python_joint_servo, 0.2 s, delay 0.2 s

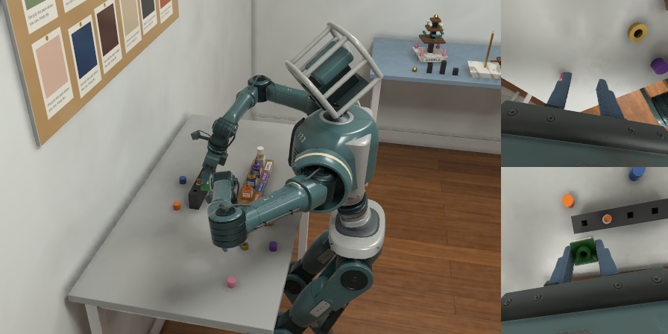R joints 90 27 -93 109 -110 84 81, 462 -53 133, 33 2 -94, 6 -100 0, 34. L joints 96 56 -108 132 -91 90 -155, 297 232 91, -15 17 -97, -78 -63 1, 41. Torso joints 391. Base. Camera -51 1496 1208, 19 -82 -54, -98 -22 0
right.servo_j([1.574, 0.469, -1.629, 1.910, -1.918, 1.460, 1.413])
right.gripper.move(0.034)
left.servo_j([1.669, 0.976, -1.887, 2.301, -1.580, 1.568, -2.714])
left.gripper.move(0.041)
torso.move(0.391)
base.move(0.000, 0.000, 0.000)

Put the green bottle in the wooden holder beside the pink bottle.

right.servo_j([1.530, 0.414, -1.647, 2.227, -1.972, 1.595, 1.805])
right.gripper.move(0.000)
left.servo_j([1.609, 1.174, -1.959, 2.240, -1.654, 1.595, -2.764])
